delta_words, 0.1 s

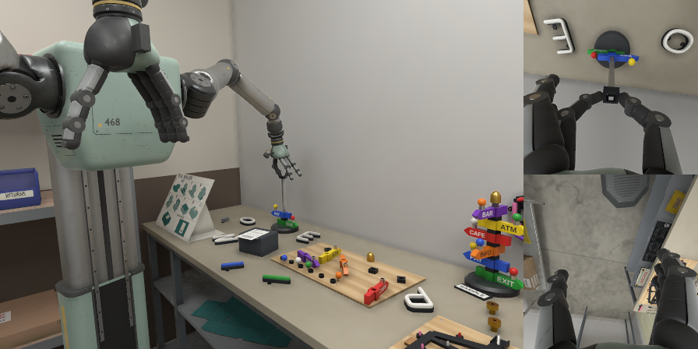R -182 -1 471, 0 100 0, 63 0 78, 126, tips 0 -75 145, 23 74 147, 0 74 147, -23 74 147. L 91 218 1599, 14 98 11, -64 0 77, 20, tips 0 20 145, 23 -79 144, 0 -18 146, -23 -90 140. Base. Camera 485, -1 13 99, 100 4 0

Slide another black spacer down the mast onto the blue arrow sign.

R right 0 tipaway 0 L down 6 tipright 1 close 15t500494498i500500500m500508497r500500500 B500500500
